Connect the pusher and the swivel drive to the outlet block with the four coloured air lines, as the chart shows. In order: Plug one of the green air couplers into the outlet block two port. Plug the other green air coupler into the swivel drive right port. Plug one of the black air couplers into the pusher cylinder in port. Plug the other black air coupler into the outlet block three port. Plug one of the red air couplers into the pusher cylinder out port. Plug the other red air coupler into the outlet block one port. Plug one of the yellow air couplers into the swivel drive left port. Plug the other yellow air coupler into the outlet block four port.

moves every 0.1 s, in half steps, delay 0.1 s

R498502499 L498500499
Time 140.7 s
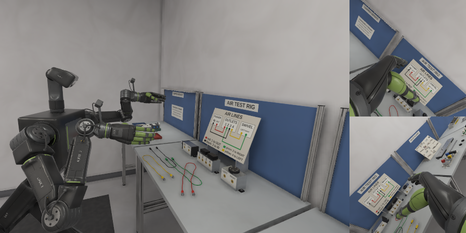C511 R466552438561519577579498439096t515488623i521606624m504606625r487607622l472604602e411611379 L478526539594518471469509405096t515512623i521394624m504394625r487393622l472396602e407567587

R498496499 L498496499
R498484499e504478501 L496484499e502480499
R498468499e502462501 L496466499e500462500
R497454497e506450502 L496452499e502452499
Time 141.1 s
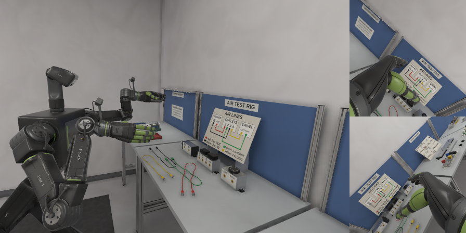C511 R467549438561519577579498439096t515488623i521606624m504606625r487607622l472604602e412610379 L478523539594518471469509405096t515512623i521394624m504394625r487393622l472396602e407566587

R497450497e512446501 L498450499e505452495
R498452499e510448503 L498454499e505454497
R498456499e506452502 L498458499e502454499
R498462499e502456501 L496460499e500456500
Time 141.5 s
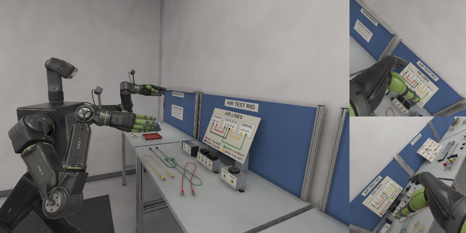C511 R467538437561519577579498439096t515488623i521606624m504606625r487607622l472604602e413599379 L478513539594518471469509405096t515512623i521394624m504394625r487393622l472396602e407556587

R496464499e500458500 L496462499e500458500
R496472499e492466498 L496472499e498464501
R496486499e492480498 L498486499e498478501
hold
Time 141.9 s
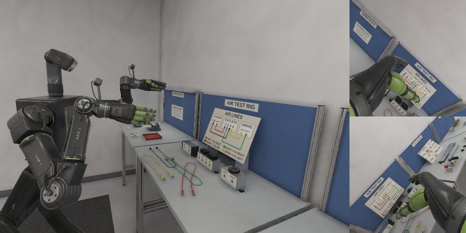C511 R467531437561519577579498439096t515488623i521606624m504606625r487607622l472604602e412591379 L478505539594518471469509405096t515512623i521394624m504394625r487393622l472396602e407547587

hold
L496500499
hold
hold
B505498508
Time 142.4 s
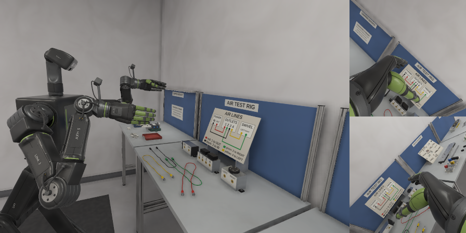C511 R466531437561519577579498439096t515488623i521606624m504606625r487607622l472604602e411591379 L478505539594518471469509405096t515512623i521394624m504394625r487393622l472396602e407546587

B516496522
B528493538
B538491552
B545490563
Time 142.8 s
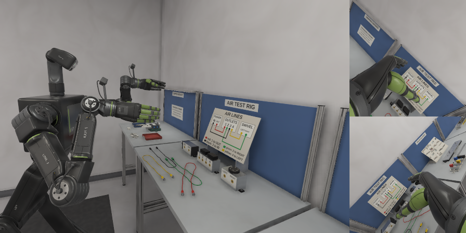C511 R472530443556519581582498443096t515488623i521606624m504606625r487607622l472604602e423591382 L478504546596517477475510404096t515512623i521394624m504394625r487393622l472396602e406546589

B549489569
B550489569
B548490566
B542491558
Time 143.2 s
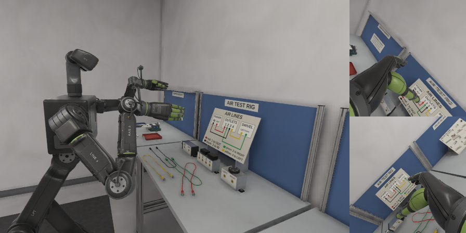C511 R499531465539519590592498461096t515488623i521606624m504606625r487607622l472604602e460591395 L484506567598518496494509401096t515512623i521394624m504394625r487393622l472396602e402546595

B533492547
B522494532
B510497515
hold
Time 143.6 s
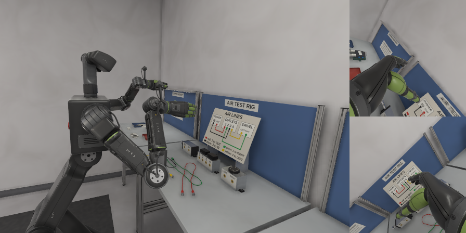C511 R513531485525519595597498474096t515488623i521606624m504606625r487607622l472604602e485591409 L484506584598518510508509401096t515512623i521394624m504394625r487393622l472396602e398546599

hold
hold
hold
hold
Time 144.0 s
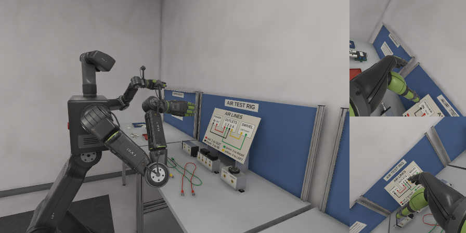C511 R511530485525519595597498475096t515488623i521606624m504606625r487607622l472604602e485591410 L482505583598517511509510401096t515512623i521394624m504394625r487393622l472396602e398546599

hold
hold
hold
hold
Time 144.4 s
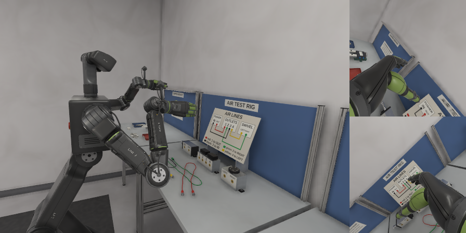C511 R513531486525519595597498475096t515488623i521606624m504606625r487607622l472604602e485591410 L484506584598518510509509401096t515512623i521394624m504394625r487393622l472396602e399546599

hold
Ri499500500m500496500
Ri497500500m500476497r500484501l500495502
Ri496500500m501449480r500456492l502471507
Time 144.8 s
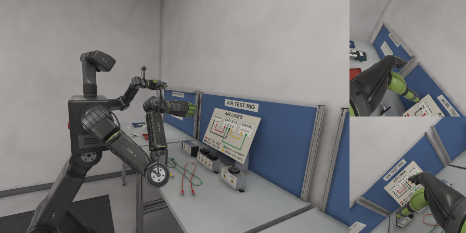C511 R513531486525519595597498475096t515488623i521606624m504606625r487607622l472604602e485591410 L483505584598518511509509401096t515512623i521394624m504394625r487393622l472396602e399546599

Ri495500500m502444456r502437465l506442492
Rm502464456r503451448l507441464
Rm501487472r502477456l505465455
Rm501497491l501491468
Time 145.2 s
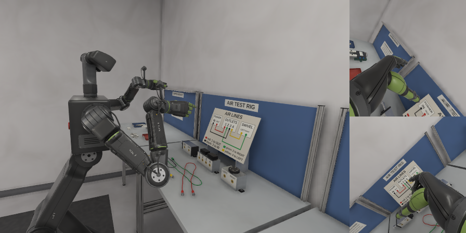C511 R513531486525519595597498475073t515488623i516605624m506546587r489543591l477548596e485591410 L483505584598518511509509401096t515512623i521394624m504394625r487393622l472396602e399546599

Rm500499495r500500495l500501486
Rr500500498
R498504499t500505502i500490502r500501497l501500496
R495514503498496499500t500512501i500483498
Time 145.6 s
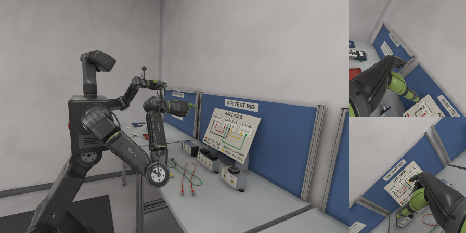C511 R513531486525519595597498475072t515488623i515605624m506544575r490540569l479539562e485591410 L483505584598518511509509401096t515512623i521394624m504394625r487393622l472396602e399546599

R491530510494492500500t500511501i500484497
R488554522488488499500t500511499i500487489r500500499
R483578535482482499500t500510494i501488484
R479598542478476498500t500512488i501489487
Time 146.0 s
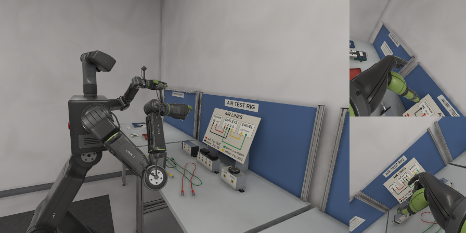C511 R511537488520524595598497480050t515500624i515586620m506544575r490540567l479539560e482594408 L483505584598518511509509401096t515512623i521394624m504394625r487393622l472396602e399546599

R477606546474474497500t500512484i501490493e467522468
R475610547473472499500t501511487i501490499
R477612548473472499500t501512493i501495500
R476612550473474499500t501510497i501495500
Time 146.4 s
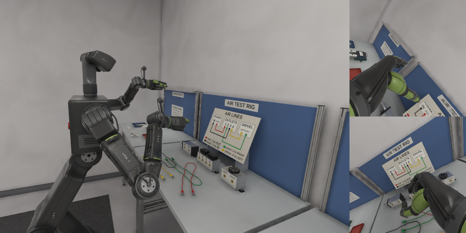C511 R506559498503541591600493500027t516515609i517572608m506544575r490540566l479539560e475599402 L483505584598518511509509401096t515512623i521394624m504394625r487393622l472396602e399546599

R476610550473474499500t500506499i500499499
R475610549473472499500t500501499i501494498m500500498r500500499l500500499
R475612549474472497500t500499500i500498500m500500499r501500500l500501500e505502514
R475610549474474497500t501502500r501500500e508502523
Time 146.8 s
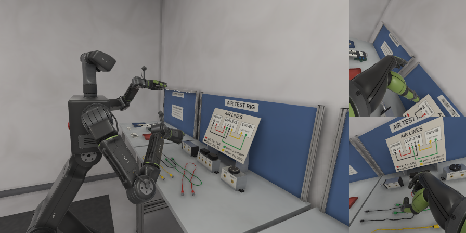C511 R501584509486558580598495521016t517525606i517567607m506544574r490540566l479539560e471602402 L483505584598518511509509401096t515512623i521394624m504394625r487393622l472396602e399546599

R476608550472476497500t501503500m500500501r500500501e511504536
R476600552470480496500t500503499i500497499r499500500e511506551
R474594553469486494500t500508497i501491496m500500498r499500497l500500498e510508565
R471582554466492489500t500502499i500498499m500500501r500500499l500499500
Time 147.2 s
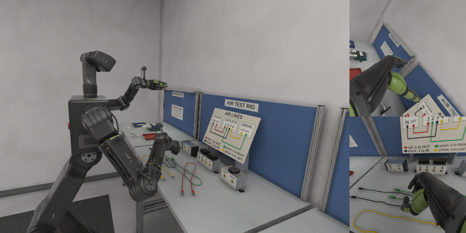C511 R495607520474574562592499540013t517527606i517566608m506543574r490540566l479540560e473603409 L483505584598518511509509401096t515512623i521394624m504394625r487393622l472396602e399546599

R472570551467496485500t500500501i499503501m500500501
R480550538474498487500r500500502
R488532524484500492500r500500501
R494516509491500495500
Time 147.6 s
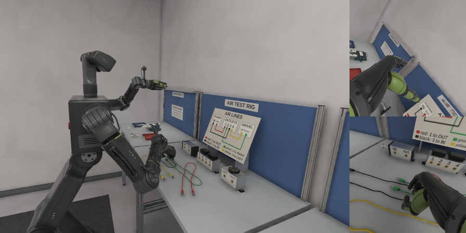C511 R490622530479588543590500543011t517529606i518565607m506543574r490540566l479539560e473605424 L483505584598518511509509401096t515512623i521394624m504394625r487393622l472396602e399546599

hold
hold
R499500498
hold
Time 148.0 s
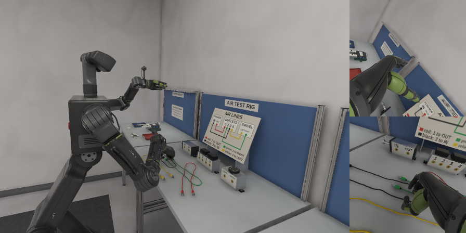C511 R489624532481590539590500543012t517528606i517566608m506543574r490540566l479539560e473605427 L483505584598518511509509401096t515512623i521394624m504394625r487393622l472396602e399546599

L499502498
hold
R499502498
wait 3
R498504506
R500508515500502500500
R502514530
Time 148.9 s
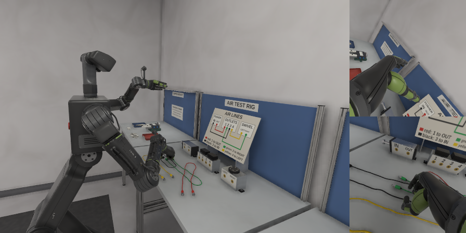C511 R489625532481590539590500543012t517528606i517566608m506543574r490540566l479539560e472605428 L483505584598518511509509401096t515512623i521394624m504394625r487393622l472396602e399546599

R502520540
R502524540500502500500
R500526533
R499526520502502499500
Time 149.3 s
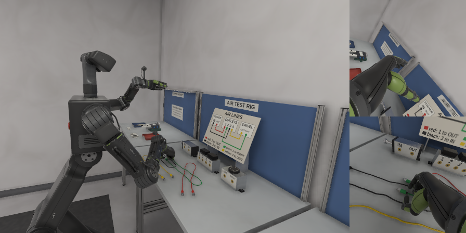C511 R490628540481590539591501542012t517528606i517566608m506543574r490540566l479539560e471606435 L483505584598518511509509401096t515512623i521394624m504394625r487393622l472396602e399546599

R496524507
R498520499
R499514498e504496501
R499508498
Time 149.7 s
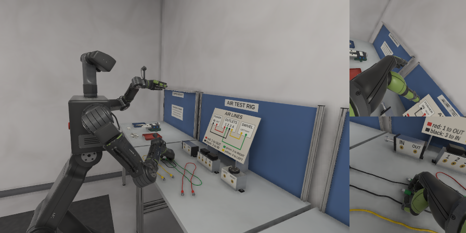C511 R490633544482590540591500542012t517528606i517566608m506543574r490540566l479539560e469607437 L483505584598518511509509401096t515512623i521394624m504394625r487393622l472396602e399546599

hold
hold
hold
Rt500505500i500495500
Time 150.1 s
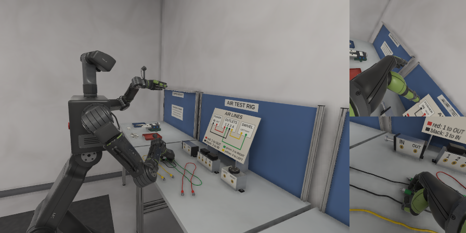C511 R490634544482590540591500541012t517528606i517566607m506543574r490540566l479539560e469606437 L483505584598518511509509401096t515512623i521394624m504394625r487393622l472396602e399546599

hold
hold
Ri500495500
Ri501495500
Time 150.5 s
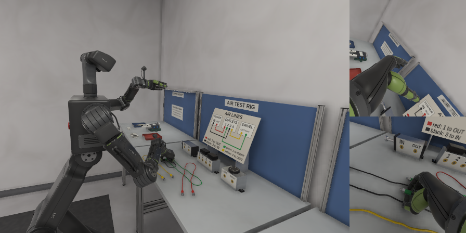C511 R490634544482590540591500541006t517532606i518562608m506543574r490540566l479539560e469606437 L483505584598518511509509401096t515512623i521394624m504394625r487393622l472396602e399546599

Rt500501500
Rt500502500i501495500
Rt500499500i500499500
Rt500504498i500495498m500500498r500500499l500501499
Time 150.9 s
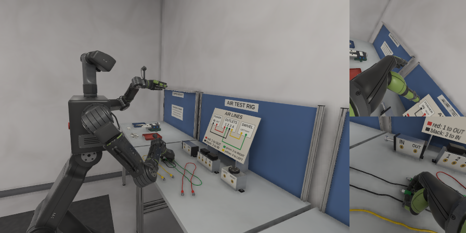C511 R490634544482590540591500541003t518533606i519558608m506543574r490540566l479539560e469606437 L483505584598518511509509401096t515512623i521394624m504394625r487393622l472396602e399546599

Rt501508496i501492495m500500497r500500497l501500497
Rt501511495i502490494m500500497
Ri502491495m500500497r500500497l501501497
Rm500500497r500500497l501501497
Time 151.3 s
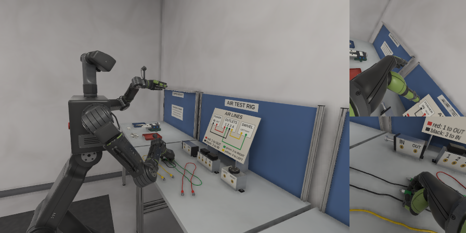C511 R490634544482590540591500541001t518534606i519557607m506543572r490540564l479539557e469606437 L483505584598518511509509401096t515512623i521394624m504394625r487393622l472396602e399546599

Rm500500497r500500497
Ri501490495m500500497r500500497l500500498
hold
Rm500500497r500501497l500500498
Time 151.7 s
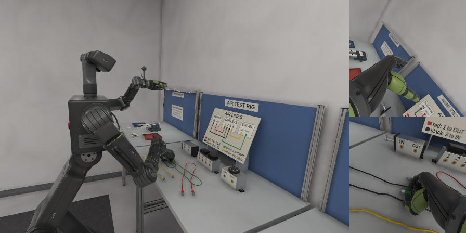C511 R490634544482590540591500541000t518535606i519557607m506544568r490540560l479540554e469606437 L483505584598518511509509401096t515512623i521394624m504394625r487393622l472396602e399546599

hold
Rm500500497l500501498
R499496498
R499482498m500501498r499501499
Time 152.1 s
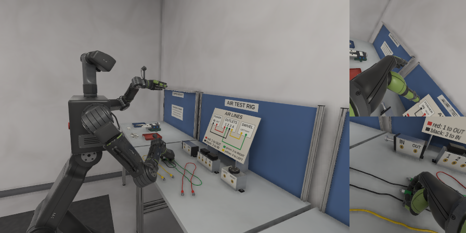C511 R489634544482590540591500541000t518535606i518557607m506544565r491541558l479540552e469606437 L483505584598518511509509401096t515512623i521394624m504394625r487393622l472396602e399546599

R505460495501506502500t501508496i502491496l500501499
R513440489507514506500t500505498i501494498m500501499
R524440481510526511500t501504498i501495498m500501499r500501499
R534454474515538514500
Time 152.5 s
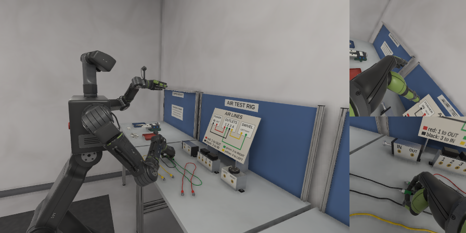C511 R491626543482589543593501537001t518535606i519557608m506545563r490541557l478541551e470606438 L483505584598518511509509401096t515512623i521394624m504394625r487393622l472396602e399546599

R539470469518546517500t501505498r500502499
R542478468518548519500e486510498
R544480468518548519500e501500498
R543482470516548519500e516490496
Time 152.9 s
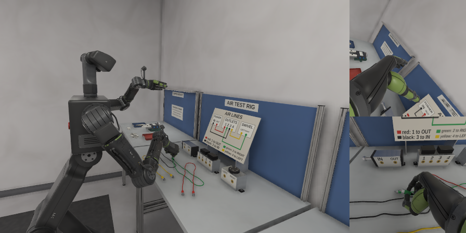C511 R499617537487580558599511507002t518534606i519557608m506545562r490543556l478542551e468608437 L483505584598518511509509401096t515512623i521394624m504394625r487393622l472396602e399546599

R545486471516550519500e526482496
R545490471513548520500e522484502
R547496471511548522500e521482508
R546502473508548523500e514486518
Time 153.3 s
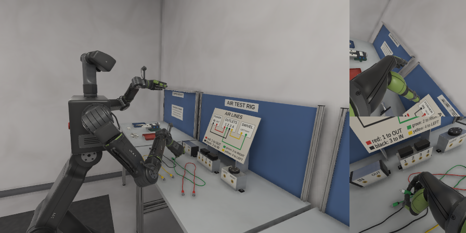C511 R510614532499572569593526474002t518534606i519557608m506545562r490543556l478542551e471605435 L483505584598518511509509401096t515512623i521394624m504394625r487393622l472396602e399546599

R550508476506548524500e517482523
R551518480503548528500e522476527
R557524482501548529500e519474536
R558532482498546531500e511476544
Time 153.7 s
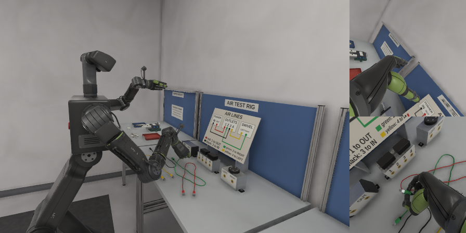C511 R521615528511570571571544446002t518534606i519557608m506545562r490543556l478542551e475602439 L483505584598518511509509401096t515512623i521394624m504394625r487393622l472396602e399546599

R554536485499542529500e510476546
R547534488497538526500i501494497
R536526489497530520500t500507497i501493496
R523516490498518514500t500508496i501492495
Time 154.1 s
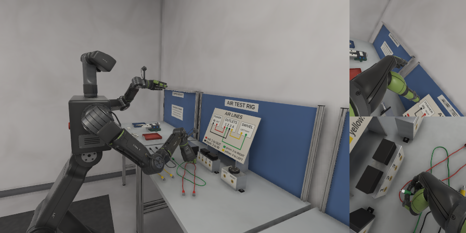C511 R533623525517574565540555427002t518534606i519557608m506545562r490543556l478542551e477597449 L483506584598518511509509401096t515512623i521394624m504394625r487393622l472396602e399546599

R512510493500510508500t500507497i501493496
Rt500504498i501495498
hold
hold
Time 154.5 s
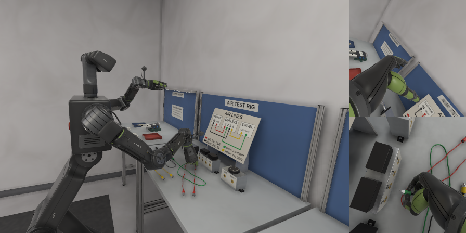C511 R536625524518575563529557423002t517534606i518557608m506545562r490543556l478542551e478594452 L483505584598518511509509401096t515512623i521394624m504394625r487393622l472396602e399546599

Ri501495497
hold
R507502498500502500500
R515502500499504502500
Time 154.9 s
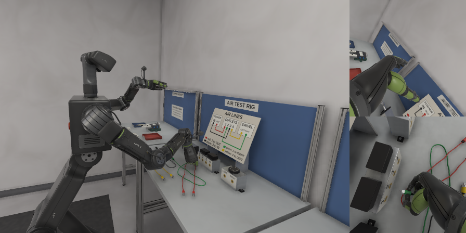C511 R536625524518575563529557423002t517534606i518557608m506545562r490543556l478542551e478594452 L483505584598518511509509401096t515512623i521394624m504394625r487393622l472396602e399546599

R522500504499506502500
R526500505
R523500506500502500500
R517500505
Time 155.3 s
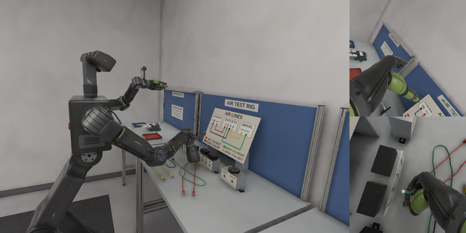C511 R541625526519576562526557422002t517534606i518557608m506545562r490543556l478542551e480591455 L483505584598518511509509401096t515512623i521394624m504394625r487393622l472396602e399546599

R512500503
R510500501
R506500500
Rt501505498
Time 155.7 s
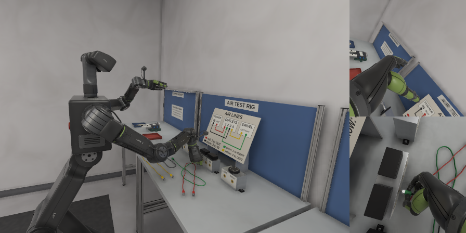C511 R544625527519576562526557422002t517534606i518557608m506545562r490543556l478542551e481588457 L483505584598518511509509401096t515512623i521394624m504394625r487393622l472396602e399546599

Rt502506498i501494497
Rt502507497i502493496
Rt502509496i502491495
R502500499t503514493i503486492m500500501r500500501
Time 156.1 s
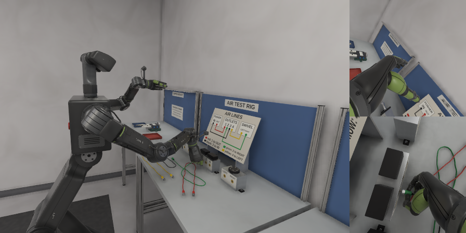C511 R544625527519576562526557422002t516535606i519557608m506545562r490543556l478542551e481587458 L483505584598518511509509401096t515512623i521394624m504394625r487393622l472396602e399546599

R506500500t503519490i503482489
R510500503t504519489
R511498505r500500499e512476509
R513498506e514474508
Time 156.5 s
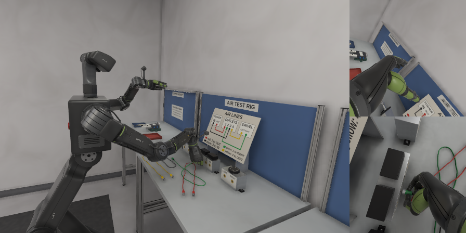C511 R545625527519576562526557422001t515535606i519557608m506545563r490543557l478542551e481587458 L483505584598518511509509401096t515512623i521394624m504394625r487393622l472396602e399546599

R517498507m500500499e514474508
R515496504
R514494504
R510496503
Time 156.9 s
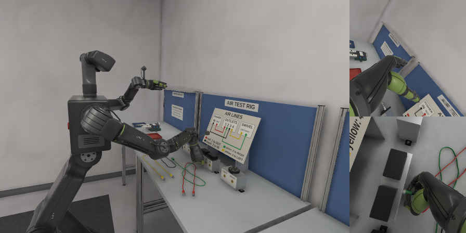C511 R546625528518576562526557422000t515536605i519557608m506545562r490543556l478542551e483583459 L483505584598518511509509401096t515512623i521394624m504394625r487393622l472396602e399546599

R509500505
R510500503e510484501
R513500499e513482497
R507500498e508492494
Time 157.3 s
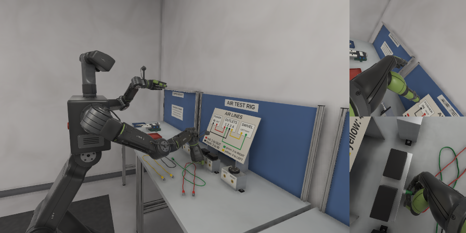C511 R546625528519576562526557422000t515536605i519557608m506545562r490543556l478542551e484583459 L483505584598518511509509401096t515512623i521394624m504394625r487393622l472396602e399546599

R501500498
R499502498
R497502495
hold
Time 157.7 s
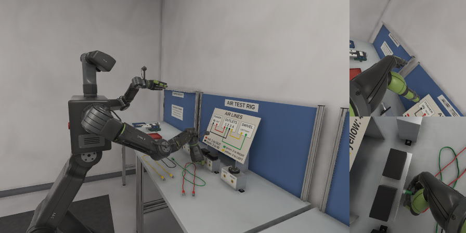C511 R546625528519576562526557422000t516535606i519556608m506545562r490543556l478542551e484583457 L483506584598518511509509401096t515512623i521394624m504394625r487393622l472396602e399546599

hold
Rt503516491i503485491
Rt501507497i501493497
Rt500499500i500501500
Rt500497500i500503500
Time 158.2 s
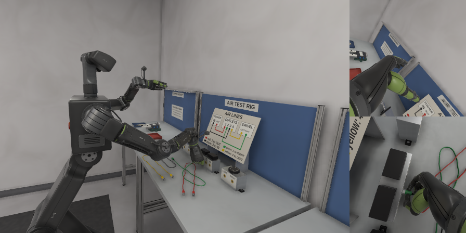C511 R546625528519576562526557422001t516535606i519556608m506545562r490543556l478542551e484583456 L483505584598518511509509401096t515512623i521394624m504394625r487393622l472396602e399546599

Rt500496500i499505500
R499502498t501492500i499509500m500499504r500498504l500499503
Rt501492500m500498507r500499503
Rt501497500i499505500m500499508r500498507l501498506
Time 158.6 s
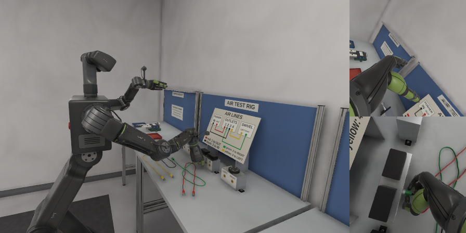C511 R546625528519576562526557422011t516528606i518564608m506544564r490542558l478541552e484583456 L483505584598518511509509401096t515512623i521394624m504394625r487393622l472396602e399546599

Rt501501500i500501500m500499507
R496490493m500500505r500500504l500500503
R493478486r500500502l500500502
R484462481501494496500r500500502l500500502
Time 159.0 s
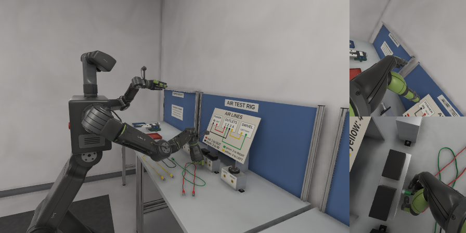C511 R545624527519576562526557422012t517527606i517566608m506543573r490541563l478540557e484584456 L483505584598518511509509401096t515512623i521394624m504394625r487393622l472396602e399546599

R471448478503484490500m500500501
R459452485503472482500r500500502
R450470495503460474500r500499501
R445482504501454471500e496526443
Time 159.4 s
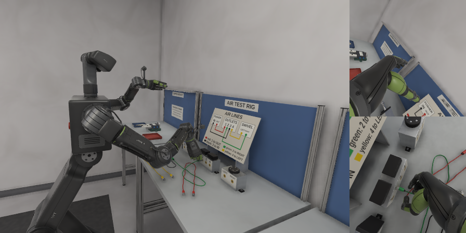C511 R539614524517573566543555428012t517528606i518566608m506543574r490541566l478539559e485588447 L483505584598518510509509401096t515512623i521394624m504394625r487393622l472396602e399546599

R445484506502452469500
R447484506504452470500l500500501
R448486507503452472500
R448492509501452473500
